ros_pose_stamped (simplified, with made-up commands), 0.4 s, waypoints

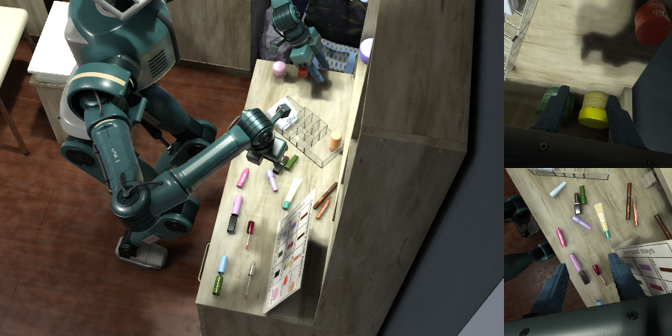R 433 -236 259, 8 25 -96, 96 -29 0, 50. L 525 180 95, 56 -12 -82, 15 99 -5, 47. Base. Camera 556 -1139 1722, -9 51 -86, 98 18 1
right_pose: {position: {x: 0.4326, y: -0.2362, z: 0.2590}, orientation: {x: -0.797, y: -0.589, z: -0.109, w: 0.078}}
right_gripper: {position: 0.0504}
left_pose: {position: {x: 0.5254, y: 0.1803, z: 0.0948}, orientation: {x: 0.063, y: 0.952, z: -0.044, w: 0.297}}
left_gripper: {position: 0.0469}
base: {forward: 0.0000, left: 0.0000, turn_left: 0.000}

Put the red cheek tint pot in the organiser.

right_pose: {position: {x: 0.4326, y: -0.2362, z: 0.2587}, orientation: {x: -0.797, y: -0.589, z: -0.109, w: 0.078}}
left_pose: {position: {x: 0.4666, y: 0.2375, z: 0.0654}, orientation: {x: -0.126, y: 0.977, z: 0.026, w: 0.172}}
base: {forward: 0.0000, left: -0.0002, turn_left: 0.000}
